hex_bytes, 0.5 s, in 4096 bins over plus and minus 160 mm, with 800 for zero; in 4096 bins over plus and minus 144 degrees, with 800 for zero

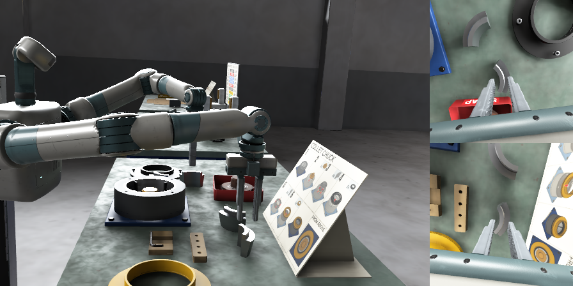R 109 418 1111, 0 100 0, 100 0 9, 30. L -69 419 1683, -1 100 0, -11 0 99, 30. Base. Camera 520, 1 20 98, 100 -5 0

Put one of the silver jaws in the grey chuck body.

80A81080B800800800C337E8809810800800800C39800800800
